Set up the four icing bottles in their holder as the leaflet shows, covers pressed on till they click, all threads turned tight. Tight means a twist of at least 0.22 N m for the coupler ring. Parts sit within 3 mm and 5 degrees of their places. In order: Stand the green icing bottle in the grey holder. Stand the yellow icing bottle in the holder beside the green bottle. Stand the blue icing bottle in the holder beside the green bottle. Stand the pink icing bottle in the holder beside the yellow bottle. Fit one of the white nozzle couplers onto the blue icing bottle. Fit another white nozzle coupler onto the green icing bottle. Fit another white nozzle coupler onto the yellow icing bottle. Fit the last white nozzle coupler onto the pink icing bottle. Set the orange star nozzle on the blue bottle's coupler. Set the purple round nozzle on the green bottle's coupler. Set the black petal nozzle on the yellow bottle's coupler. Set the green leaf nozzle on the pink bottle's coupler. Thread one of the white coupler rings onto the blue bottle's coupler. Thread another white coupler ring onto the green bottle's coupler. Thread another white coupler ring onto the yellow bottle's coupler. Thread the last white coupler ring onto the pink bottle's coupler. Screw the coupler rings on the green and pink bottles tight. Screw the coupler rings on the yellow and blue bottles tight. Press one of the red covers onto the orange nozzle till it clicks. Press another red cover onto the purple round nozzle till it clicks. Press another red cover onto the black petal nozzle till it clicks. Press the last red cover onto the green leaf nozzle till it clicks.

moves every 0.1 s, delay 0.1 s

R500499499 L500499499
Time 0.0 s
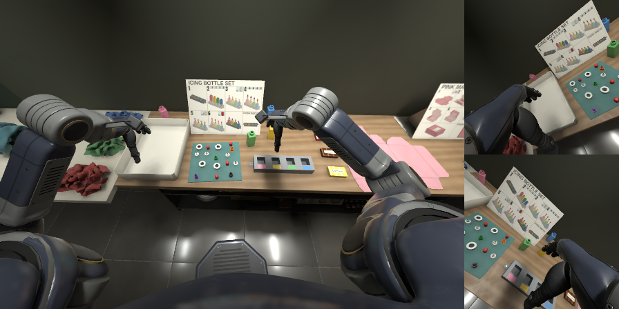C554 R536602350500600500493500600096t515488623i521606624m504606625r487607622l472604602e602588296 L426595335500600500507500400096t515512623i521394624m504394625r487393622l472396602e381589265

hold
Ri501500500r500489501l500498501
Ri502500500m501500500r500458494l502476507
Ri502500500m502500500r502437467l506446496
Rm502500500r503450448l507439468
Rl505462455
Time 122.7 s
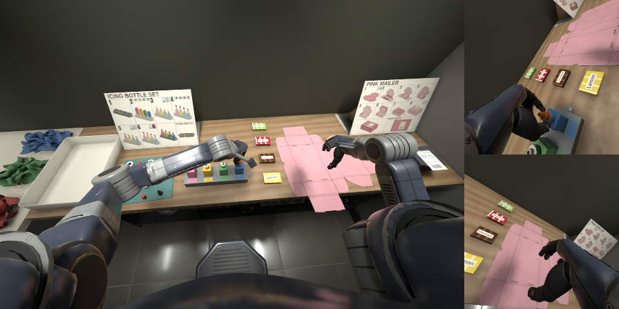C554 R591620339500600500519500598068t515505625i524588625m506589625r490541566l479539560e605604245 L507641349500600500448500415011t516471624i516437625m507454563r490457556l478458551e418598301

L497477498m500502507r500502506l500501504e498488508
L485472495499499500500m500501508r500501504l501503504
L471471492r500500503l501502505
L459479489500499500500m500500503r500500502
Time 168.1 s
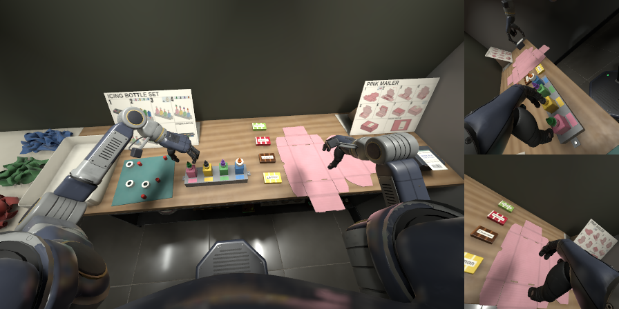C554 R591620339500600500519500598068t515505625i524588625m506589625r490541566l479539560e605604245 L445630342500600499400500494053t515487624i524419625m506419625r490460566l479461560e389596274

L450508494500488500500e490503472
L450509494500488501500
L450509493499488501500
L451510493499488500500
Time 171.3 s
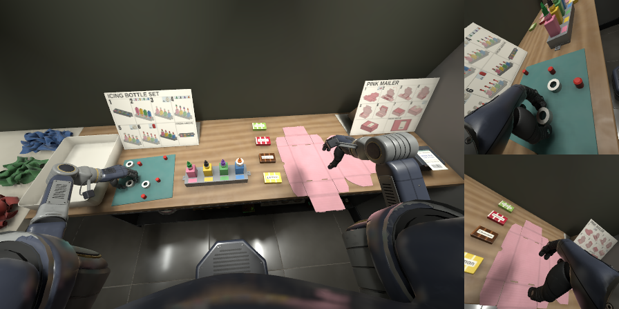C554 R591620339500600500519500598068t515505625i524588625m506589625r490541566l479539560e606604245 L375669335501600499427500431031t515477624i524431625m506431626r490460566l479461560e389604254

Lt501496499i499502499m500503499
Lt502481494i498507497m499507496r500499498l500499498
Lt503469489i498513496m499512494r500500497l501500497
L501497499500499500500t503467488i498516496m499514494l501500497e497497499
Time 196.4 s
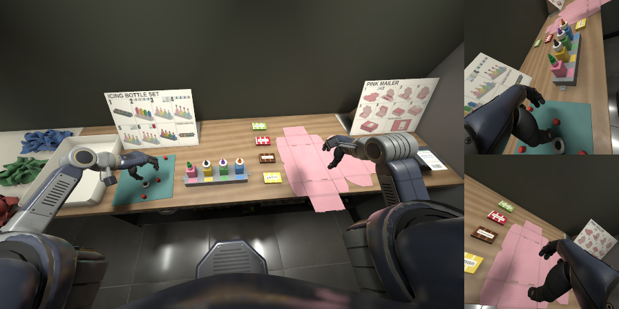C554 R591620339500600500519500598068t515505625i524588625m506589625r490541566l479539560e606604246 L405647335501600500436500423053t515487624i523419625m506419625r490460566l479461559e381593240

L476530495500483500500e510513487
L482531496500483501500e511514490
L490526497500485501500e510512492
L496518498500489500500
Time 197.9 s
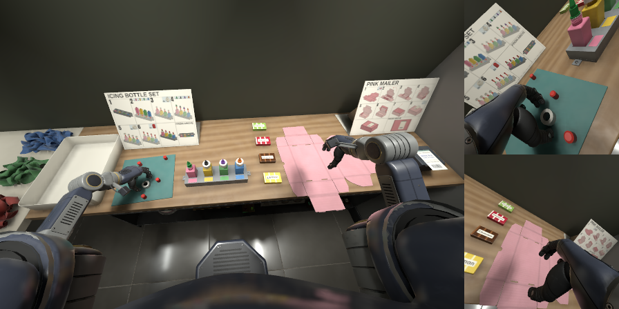C554 R591620339500600500519500598068t515505625i524588625m506589625r490541566l479539560e606604246 L395665334501600500465500406053t515487624i523419625m506419625r490460566l479461559e387601234

hold
L501508499t500495500i500504500m500504500
L501515500t500488500i500512500m500512500
L501511500t500488500m500512500
L500504499t500490500i500511500m500512500
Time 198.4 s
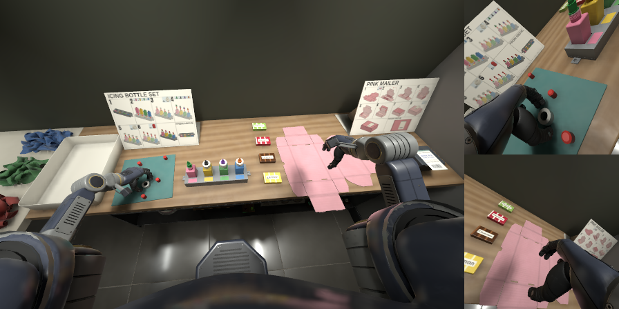C554 R591620339500600500519500598068t515505625i524588625m506589625r490541566l479539560e606604246 L395669334501600499466500406038t515480624i523427625m506426625r490460566l479461559e388602235

Lt500498500i500501500m500502500
Lt501488497i499505499m500505498r500500498l500499499
L500500499500500501500t502475492i499511497m500511495r500500497l501500497
Lt503468488i498516495m500515493l501500497
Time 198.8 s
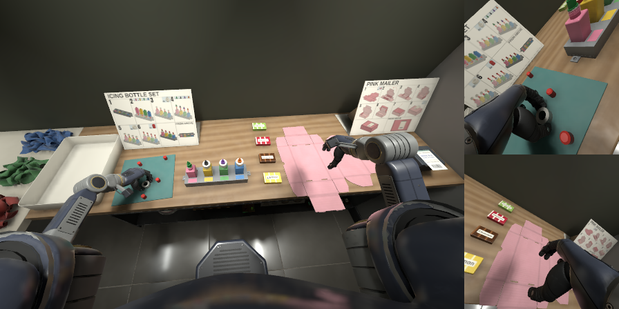C554 R591620339500600500519500598068t515505625i524588625m506589625r490541566l479539560e606604246 L395669334501600500465500406028t515474624i523431625m506431625r490460565l479461559e388602235

L500499499t503470489r500500497l501500497
L500498499500499500500t503468488i498518495m499518494r500500497
L501491499500496500500m499517494l500500498
L502482500501493500500r500500497l500500498
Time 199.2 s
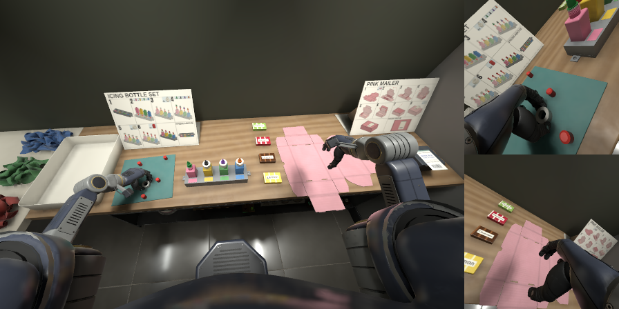C554 R591620339500600500519500598068t515505625i524588625m506589625r490541566l479539560e606604246 L395669334500600499467500406026t515473624i524433625m506432625r490460561l479461555e388602234

L506472500501488500500t503470489i497515495m500515494l500500498e496494493
L512466501500484500500t502473491i498513496m500513495r500500497l500499498e497495494
L518466502499483500500t502476492i498512496m500512495
L522467504500483500500t502477493i498511497m500511496r499499498l500499499
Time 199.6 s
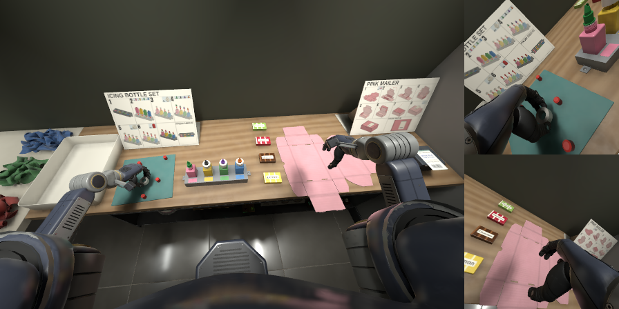C554 R592620339500600500519500598068t515505625i524588625m506589625r490541566l479539560e606604246 L398658334500600500482500402026t515474624i524433625m506433625r491460559l479460553e387600232

L525469505500482500500t501479493m500510496l500499499
L527471505500482500500i498510497
L528473505500482500500t501480494r500499499l500499499
L529475505500482500500t502477493i499512497m500511496
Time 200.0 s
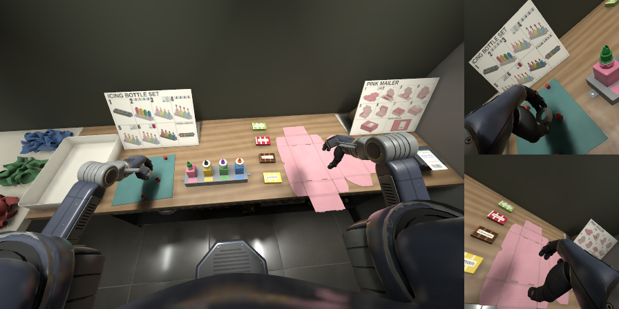C554 R591620339500600500519500598068t515505625i524588625m506589625r490541566l479539560e606604246 L410643337500600500513500401027t515474624i523433625m506432625r490459557l478459551e391607238

L531477505500482500500t502475491i499513496m500512495r500498499
L532479505500482500500t502474491m500513495e508507541
L534481506500482500500e508504546
L535482506500482500500i498513496e512502551
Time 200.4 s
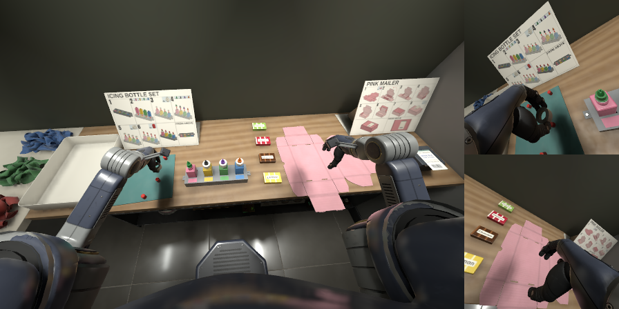C554 R591620339500600500519500598068t515505625i524588625m506589625r490541566l479539560e605604246 L424633339500600501540500408026t515474624i524433625m506433625r490457556l478458551e395611255

L535485506500483500500e516499553
L536488507500483500500e521497552
L537493507500482500500e526496550
L537500506499482500500
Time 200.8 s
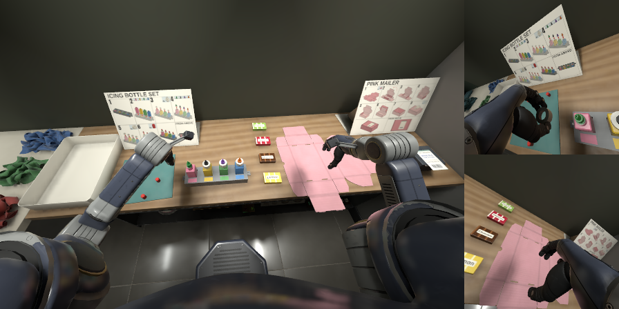C554 R591620339500600500519500598068t515505625i524588625m506589625r490541566l479539560e605604245 L440627343500600501563501422026t515474624i524433625m506433625r490457556l478458551e405610277

L530512504499483500500e522495532
L520522502500484500500e504483527
L508522501501486500500t502475492m500512495e496482520
L500517499501489499500e498490510
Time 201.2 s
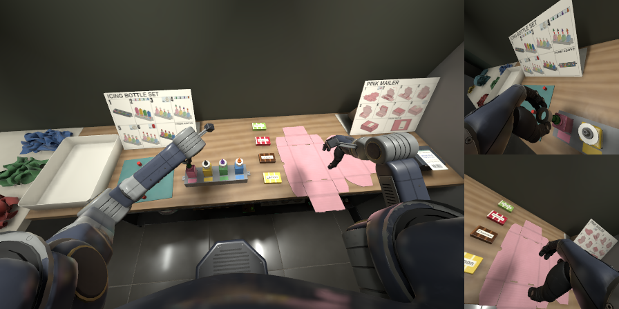C554 R591620339500600500519500598068t515505625i524588625m506589625r490541566l479539560e605604245 L450632344500600500579500439026t515474624i524433625m506433625r490457556l478458551e409606288

L499511498500494499500e500497503
L499505499
L500502499
hold
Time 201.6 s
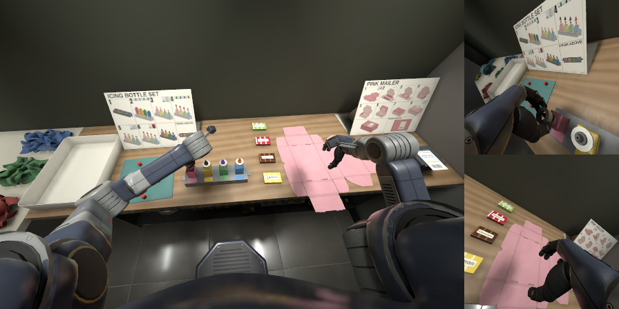C554 R591620339500600500519500598068t515505625i524588625m506589625r490541566l479539560e605604245 L451637345500600501585500448026t515474624i524433625m506433625r490457556l478458551e409604290

hold
hold
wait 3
L498500499t502476492m500511496
hold
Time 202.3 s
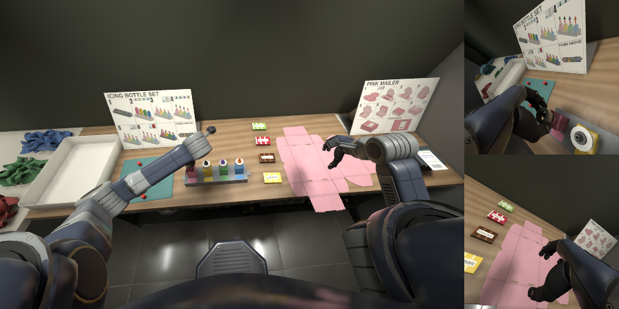C554 R591620339500600500519500598068t515505625i524588625m506589625r490541566l479539560e605604245 L451638345500600500585500447026t515474624i524433625m506433625r490457556l478458551e409604290

hold
hold
L500504499
L500511499
L499513499500508500500
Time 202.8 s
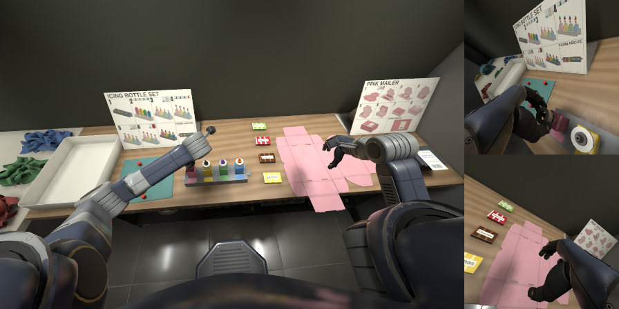C554 R591620339500600500519500598068t515505625i524588625m506589625r490541566l479539560e605604245 L451639345500600500585500447026t515474624i524433625m506432625r490457556l478458551e409605289

L499508499500524500500
L499504499500535500500
L499503499500537500500
L499502498500538499500
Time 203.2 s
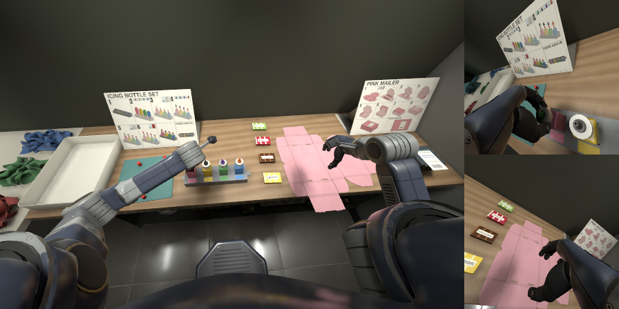C554 R591620339500600500519500598068t515505625i524588625m506589625r490541566l479539560e605604245 L451643345500600500565500424026t515474624i524433625m506432625r490457556l478458551e402604283

L499502498500538499500
L499501499500539499500
L499501499500543500500
L499502498500545500500
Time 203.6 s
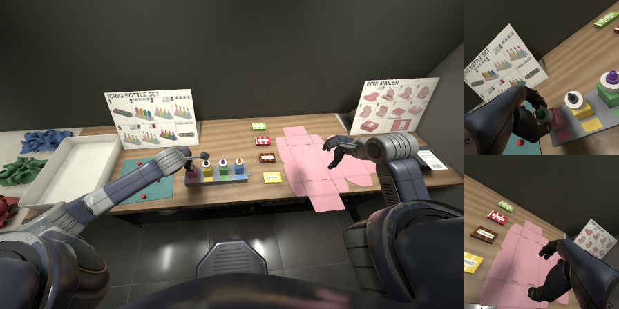C554 R591620339500600500519500598068t515505625i524588625m506589625r490541566l479539560e605604246 L451644345500600500503500400026t516474624i524433625m506433625r490457556l478458551e386594271

L499503498500545499500
L499503498499546499500
L499502498498542498500
L499502499497540497500t502475492i498514496m500513496
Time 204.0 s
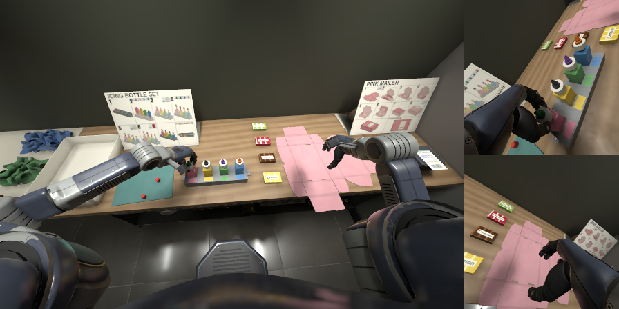C554 R591620339500600500519500598068t515505625i524588625m506589625r490541566l479539560e606604246 L451644345500600500445500417026t516474624i524433625m506432625r490457556l478458551e378578273

L499503500499545499500
L499503499502551500500
L499503498501551500500
L499503499500548500500
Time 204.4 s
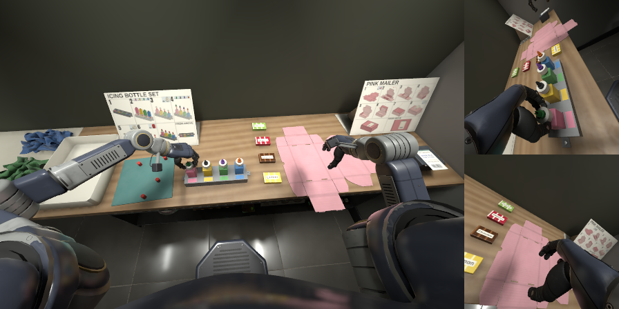C554 R591620339500600500519500598068t515505625i524588625m506589625r490541566l479539560e605604246 L451644345500600500402500478026t516474624i524433625m506432625r490457556l478458551e383578282

L499503499499547500500
L499503499499546500500
L499502499499546501500
L499502498499545501500
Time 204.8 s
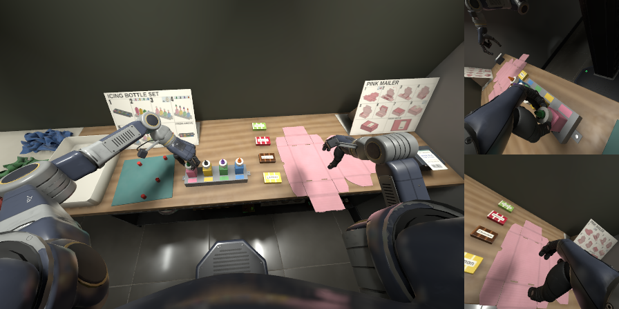C554 R591620339500600500519500598068t515505625i524588625m506589625r490541566l479539560e605604246 L451644345501600500408500538026t516474624i524433625m506432625r490457556l478458551e391579293

L499502498499531501500
Lt501476492m500512496
hold
hold
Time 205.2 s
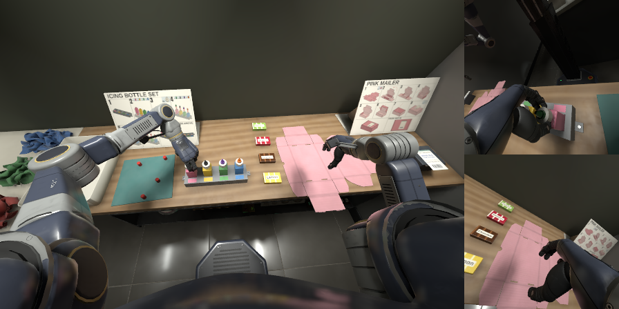C554 R591620339500600500519500598068t515505625i524588625m506589625r490541566l479539560e605604245 L450644345500600500433500575026t516474624i524433625m506433625r490457556l478458551e400577302

L499500499500500500500
hold
L499500499
hold
L499500499500500500500
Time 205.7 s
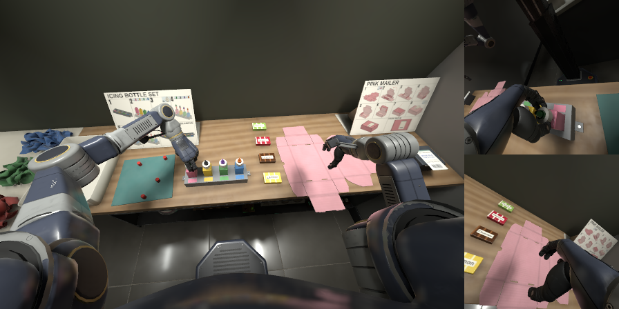C554 R591620339500600500519500598068t515505625i524588625m506589625r490541566l479539560e605604245 L451644345501600500433500575026t515474624i524433625m507432625r490457556l478458551e400577302

hold
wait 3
R493499499500495500500t500506500i500494500m500492500 Lt501486497i498507498m500507498
R486499500500490500500t500510500m500490500 Lt500499500i500501500m500501500
R480499501500485500500i500494500m500495500 Lt500501500i500499500m500499500
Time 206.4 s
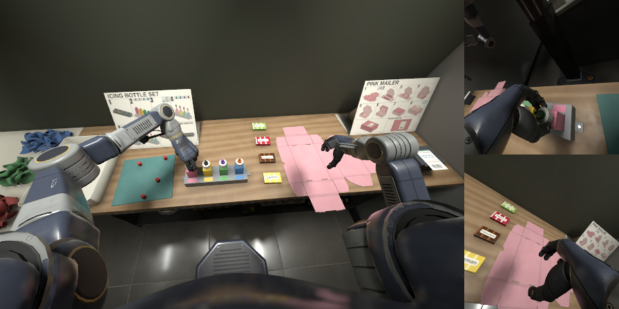C554 R589620339500600500514500599062t515508625i524585625m506584625r490541566l479539560e605604245 L451644345500600500433500575027t515475624i524433625m507432626r490457556l478458551e400577302

R474500501500482500500t500503500i500495500m500496500 Lt500502500i500497500m500497500
R472500501500482500500i500498500m500498500 Lt500503500i500496500m500496500
R471500501500482500500t501509499i500495500m500493499r500500498l500501498 Lt500505500i500494500m500494500r500501502l500501501
R472500501500482500500t500502500i500499500m500499500r501500500l500500499e505495511 Lr500500504l500501504
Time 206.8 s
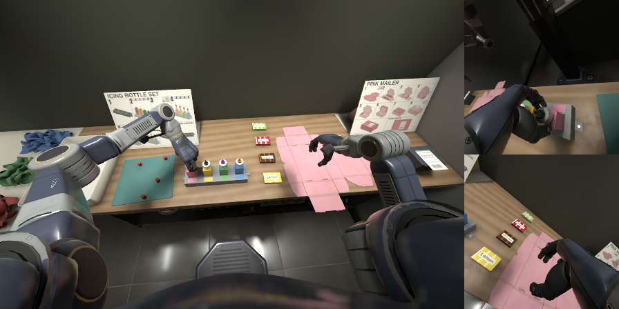C554 R577620340500600500484500599048t515515625i524579625m506578625r490541565l479539560e607603249 L451644345500600500433500575036t515478624i524428625m507427626r490457556l478459551e400577302

R472500501500481500500t501510499i500494500m500495499r500500499l500500498e506494512 Lr500501503l500501503
R473499501500481500500t500496500i500501500m500502500r500500501l500500501e505495514 Lr500502506l501501505
R473500501500482500500e504496515 Li499500500l500500503
R473500501500482501500m500503501 L500499499r500501505l500500503
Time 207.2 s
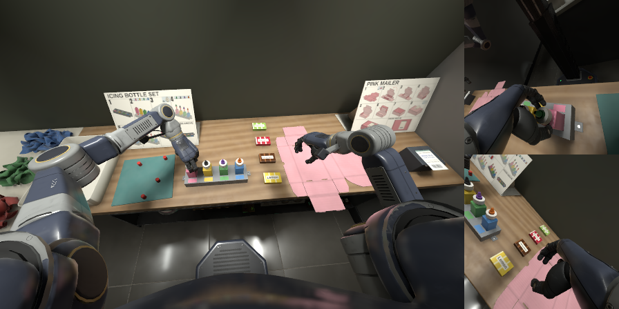C554 R565620341501600500457500590045t515517624i524577625m506577625r490541565l478539559e609600255 L451644345500600500433500575041t515481624i524425625m507424626r490460563l478460556e400577302

R472500501500481501500 Lr500500502l500500502
R472500501501481500500 Lr500500502
R472500501501482500500
R472500500500482500500 Ll501500501
